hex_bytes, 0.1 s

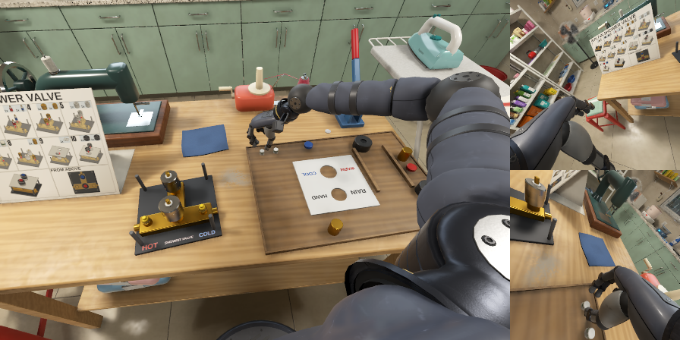R 20 539 559, 0 100 -1, -88 0 48, 26, tips 15 27 125, 24 67 126, 6 67 125, -10 40 66, -21 39 59. L -524 279 -102, 0 100 0, 65 0 -76, 96, tips 15 12 123, 21 -106 124, 4 -106 125, -13 -107 122, -28 -104 102. Base. Head -30 50. Camera 592, 0 77 64, 100 0 0

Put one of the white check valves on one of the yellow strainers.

8008008007F680C80ABA9800800800800800800800800800800800800800800800800800800800800800000800800800800800800800800800800800800800800800800800800800800
